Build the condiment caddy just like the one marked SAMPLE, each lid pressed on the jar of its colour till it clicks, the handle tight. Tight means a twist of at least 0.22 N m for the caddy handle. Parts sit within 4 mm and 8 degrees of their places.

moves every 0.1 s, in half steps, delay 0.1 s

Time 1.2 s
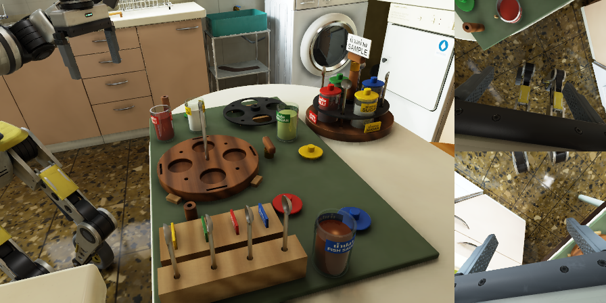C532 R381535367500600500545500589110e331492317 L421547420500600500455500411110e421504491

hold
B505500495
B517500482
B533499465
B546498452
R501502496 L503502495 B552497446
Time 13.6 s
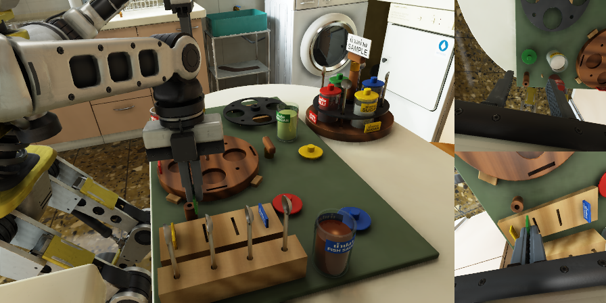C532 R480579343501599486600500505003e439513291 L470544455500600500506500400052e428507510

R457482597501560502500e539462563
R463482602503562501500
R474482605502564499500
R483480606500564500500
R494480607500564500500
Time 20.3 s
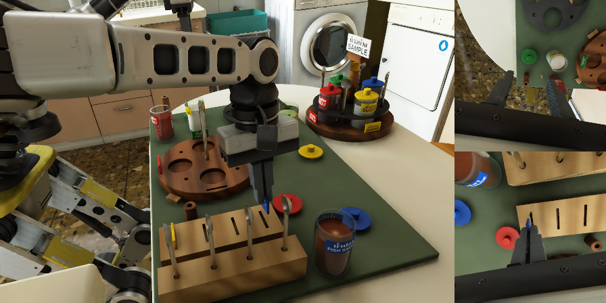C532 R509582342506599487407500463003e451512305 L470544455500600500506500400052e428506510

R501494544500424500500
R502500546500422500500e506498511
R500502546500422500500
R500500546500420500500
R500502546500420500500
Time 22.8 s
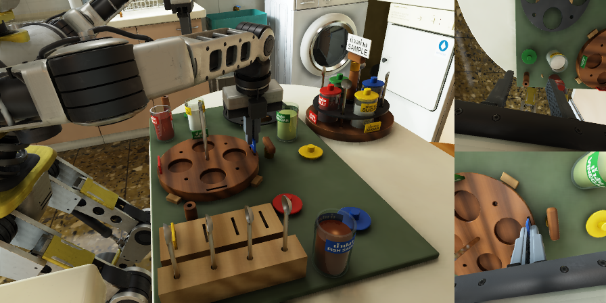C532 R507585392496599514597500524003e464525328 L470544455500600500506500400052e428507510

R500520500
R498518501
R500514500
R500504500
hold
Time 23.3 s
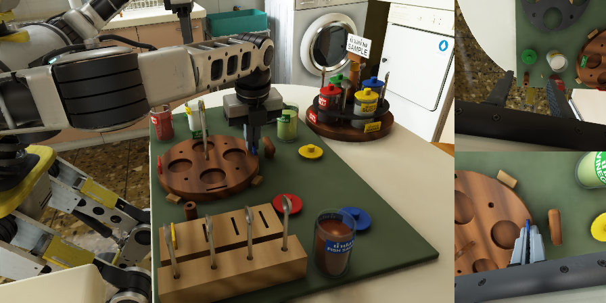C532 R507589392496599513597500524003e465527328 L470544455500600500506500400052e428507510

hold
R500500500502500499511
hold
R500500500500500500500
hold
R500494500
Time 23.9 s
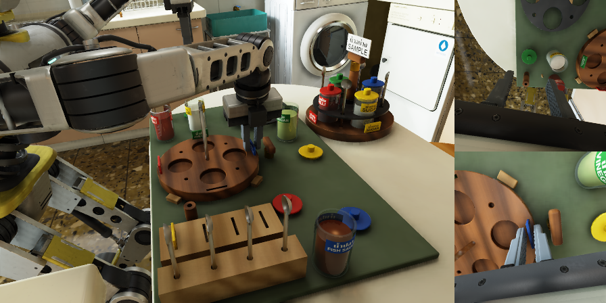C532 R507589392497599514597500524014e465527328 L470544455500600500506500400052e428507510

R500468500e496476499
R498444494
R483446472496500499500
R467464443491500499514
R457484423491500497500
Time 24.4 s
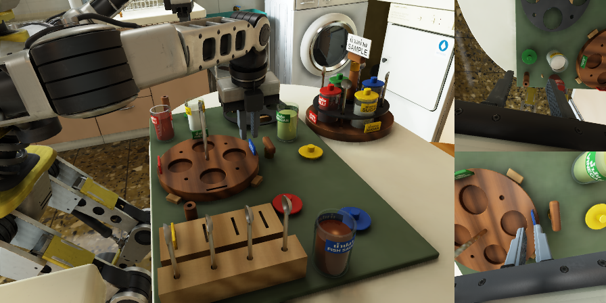C532 R504579388497599512597500524014e463521325 L470544455500600500506500400052e428507510

R452500414489500497500
R449506411487500500500
R449506411487500500500
R448506409489500497500
R448506409489500497500
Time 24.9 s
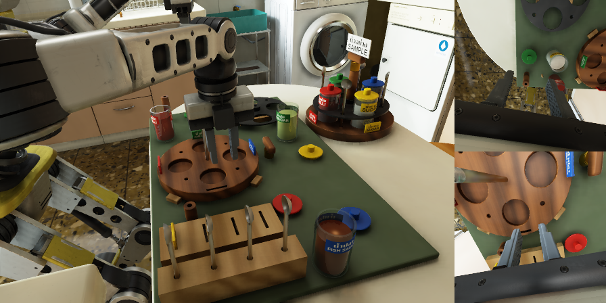C532 R491579365500600502597500524028e453518305 L470544455500600500506500400052e428507510

R449506411487500500500e444498436
R449506411487500500500
R449504411489500497500
R452506414489500497500
R459518431489500499500
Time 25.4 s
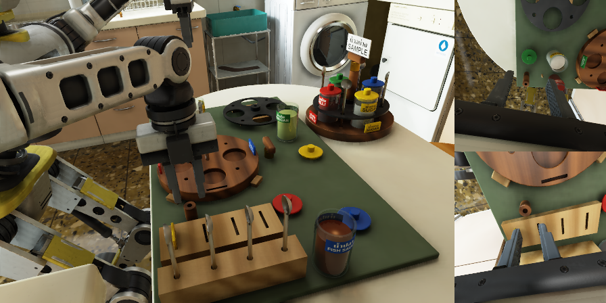C532 R477580340503600491597499524028e437520287 L470544455500600500506500400052e428507510

R472528450492500500500
R485522473
R495508491
hold
R500500500
R500504500
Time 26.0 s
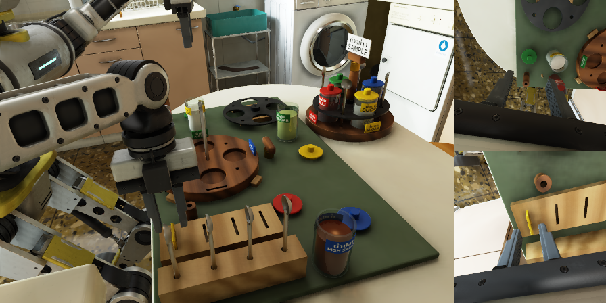C532 R472585331503599487597500524028e428524280 L470544455500600500506500400052e428507510

R499528498
R499548498
R499536498
R500512500500500500472
hold
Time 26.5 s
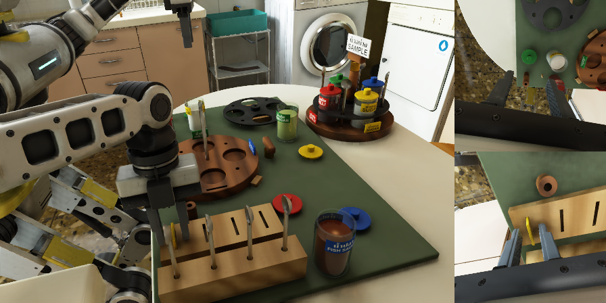C532 R472592331503599487597500524028e429526280 L470544455500600500506500400052e428507510

hold
hold
R500494500
R500470500
R503448501500496500500e497478503
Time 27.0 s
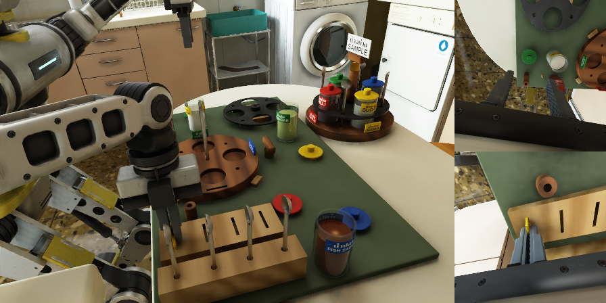C532 R472591331503599487597500524003e429526280 L470544455500600500506500400052e428507510

R509448516500474500500
R519462534500450500500
R526480544498434501500
R528494548500426500500
R530500549501424497500e531492524
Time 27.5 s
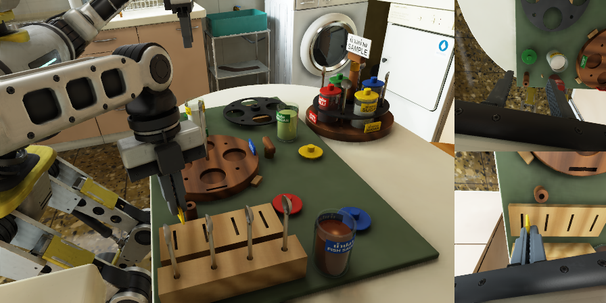C532 R475581337507599488585501553003e432521283 L470544455500600500506500400052e428507510

R528502550501424497500e529490525
R528502550500424500500e532494528
R528502550500424500500e532500528
R526502550500422500500e529498526
R526506548500424500500
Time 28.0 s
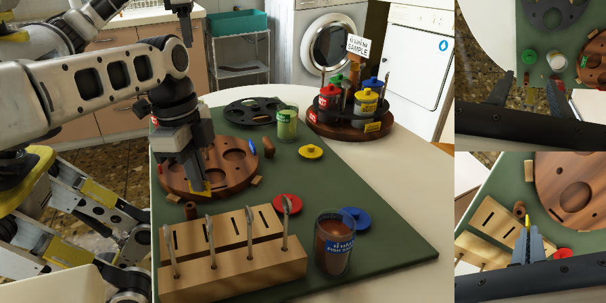C532 R483581351513599496529500596003e441519290 L470544455500600500506500400052e428507510

R522516543502436499500
R517524534502450499500 L500500500
R510518518500472500500
R504506505500490500500
R500500500
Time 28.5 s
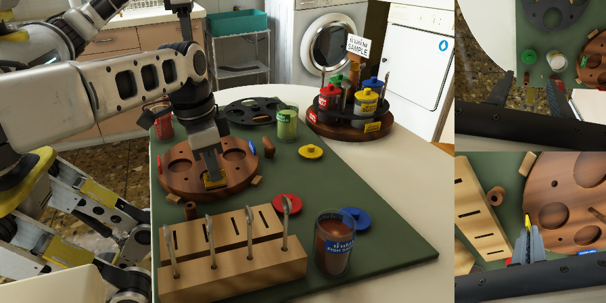C532 R488585361513599503477500597003e447521296 L470544455500600500506500400052e428507510

hold
R500502500
R500508500499500498500
R500514500
R500518500
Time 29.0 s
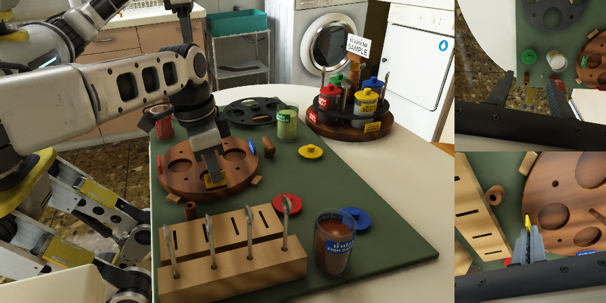C532 R488586361514599503476500597003e447522296 L470544455500600500506500400052e428506510

R500520500
hold
hold
hold
R500500500500500500511
hold
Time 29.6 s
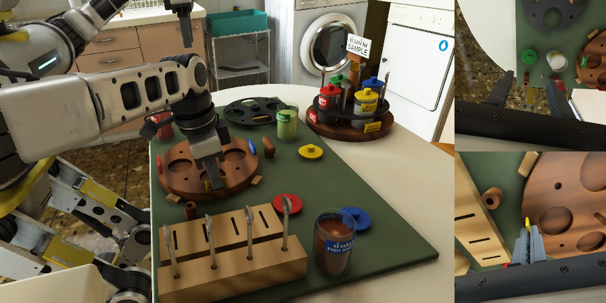C532 R488589361514599503476500597003e448523296 L470544455500600500506500400052e428506510

hold
hold
R500484500 L512510498499492504500
R500454500 L533530498499476511500
R496442495500514506500 L551550496497460518500
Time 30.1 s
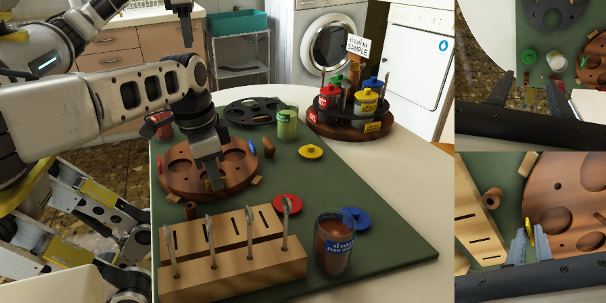C532 R488588361514599503476500597014e448523296 L471545455499600500508500400052e428507510

R486456483499540517500e495474506 L563562493494452521500e545518469
R480478477499560523500e497482505 L570566490491448524500e547522464
R478496476501570529500e497496499 L574568489488446523500
R476506476506574532532e493508490 L574568489488444521500
R474508479510576531500e485514480 L574568489485444519500
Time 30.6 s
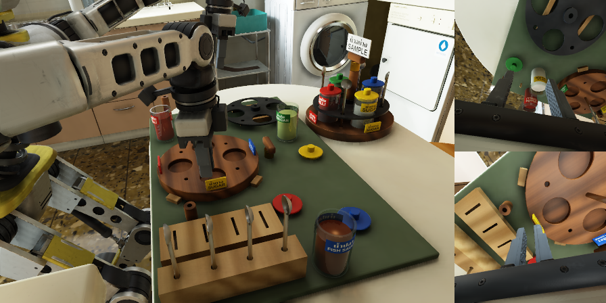C532 R485579357499600501516500599014e446518296 L488561453481597489550500413052e441512501

R477508480513576527500e476516470 L576566489482446516500
R479508481516574524500e468520464 L578566488481448514500
R480508483522574522500e455522456 L567566487483454512500
R483510485525576519500 L549562491488466508500
R485514486524570516500 L532546494492478502500
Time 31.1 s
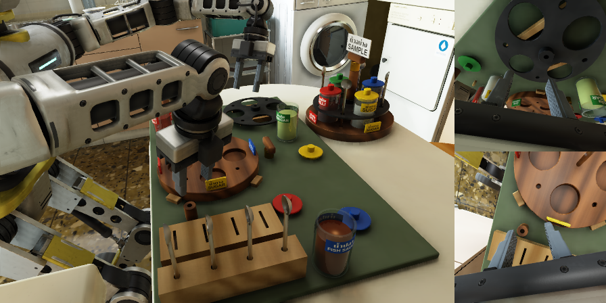C532 R478581351481595523577500564046e438523287 L508579450476590464584501446052e452526490

R489524487522558510500 L514522498
R493524492516540505500
R497512497507518502500
hold
hold
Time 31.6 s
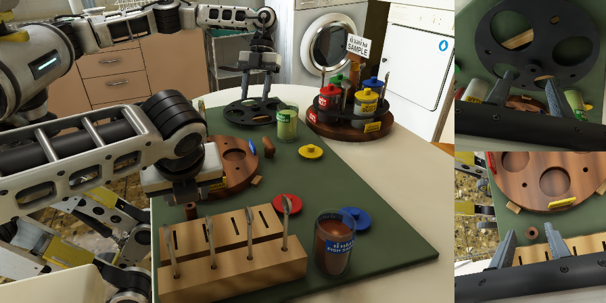C532 R476585349489588546597500524046e426529278 L512585449479589458589500455052e453530488

R500500500500500500500
hold
R500510500
R500526500
R500536500
R499540498
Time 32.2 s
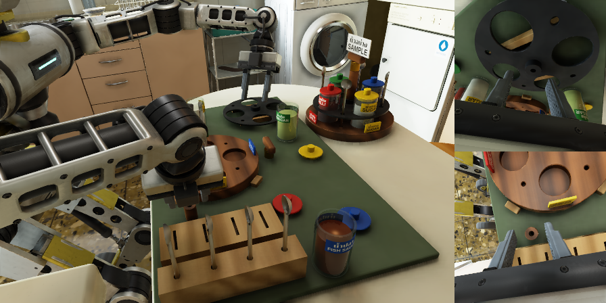C532 R476588349489588546597500524046e427530278 L512585449479589459589500455052e453530488

R499532498
hold
R500502500500500500460
R500500500500500500460
R500500500500500500460
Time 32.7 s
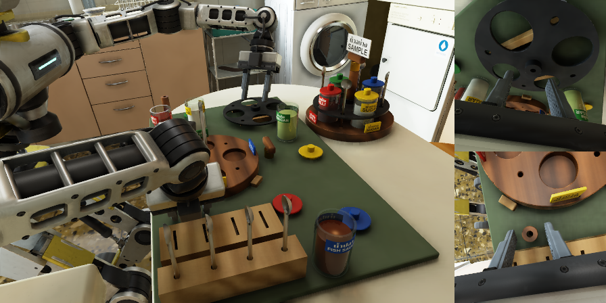C532 R476594348489588546597500524044e427532279 L512585449479589459589500455052e453530488

R500500500500500500490
R500478500500500500490
R501438502500500500490
R502412514e501470504
R506406538e519462515
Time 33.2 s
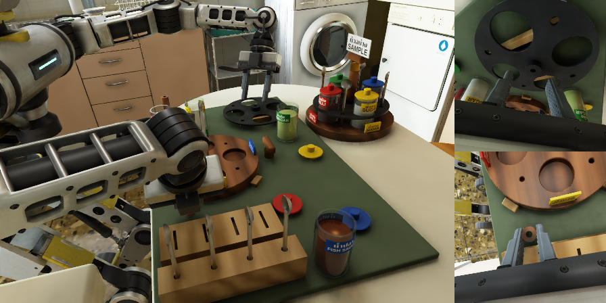C532 R476588349489588546597500524020e427530278 L512585449479589459589500455052e453530488

R509410562e538460528
R511416576e547458537
R513420582
R514420584
R512422584
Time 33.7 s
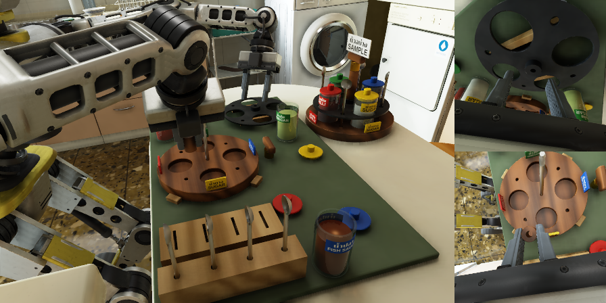C532 R479564365489588545597500524020e436519286 L512585449479589459589500455052e453530488

R512426584
R510452572
R509496554e524482536
R506520532
R502514514
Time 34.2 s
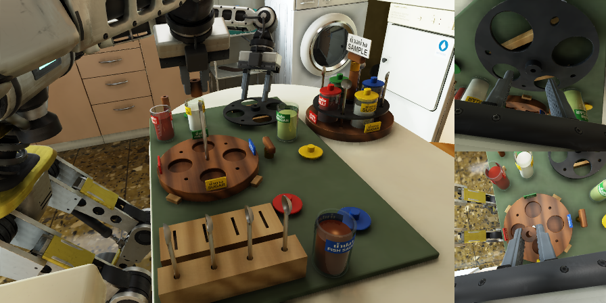C532 R481550385488588545597501524020e447510301 L512585449479589459589500455052e453530488

hold
hold
R499508498
R499516496499500498500
R501520497
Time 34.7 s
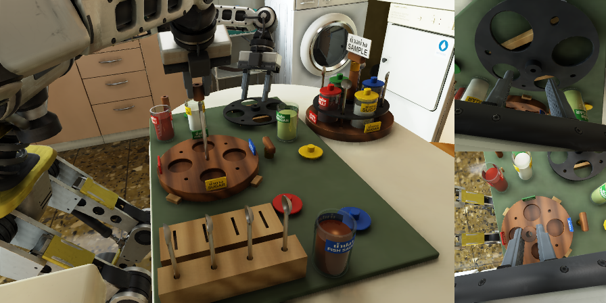C532 R481553386489588546597500524020e448510301 L512585449479589459589500455052e453530488

R500518500
R500512500
hold
hold
hold
R500526500 L501522497
